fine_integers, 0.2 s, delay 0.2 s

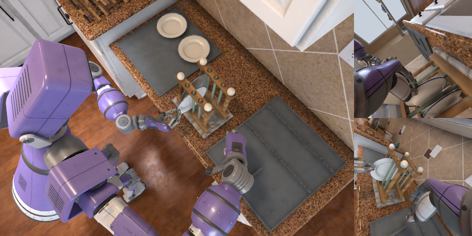R 497 -380 227, 14 10 -98, 79 59 17, 33, tips 15 23 124, 23 71 126, 6 71 125, -10 40 66. L 460 -131 162, 100 2 0, -2 100 3, 0, tips 15 -39 123, 23 -51 125, 6 -51 125, -10 -43 56. Base. Camera 249 -430 1118, 19 27 -94, 74 -67 -5
49744,-38043,22724,13743,27260,2398,3295,1517,2281,12410,2341,7054,12570,648,7098,12515,-977,4017,6569,45961,-13148,16205,48,15676,394,0,1478,-3867,12271,2331,-5085,12477,621,-5123,12452,-983,-4311,5614,0,0,0

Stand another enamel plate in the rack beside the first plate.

49731,-38050,22691,13744,27265,2403,3314,1528,2261,12412,2337,7051,12572,650,7103,12511,-975,4017,6579,50695,-13825,15188,-630,15671,1081,0,2085,-7772,9922,1841,-3160,11429,326,-2546,10382,-981,-4314,5607,-4,-20,0
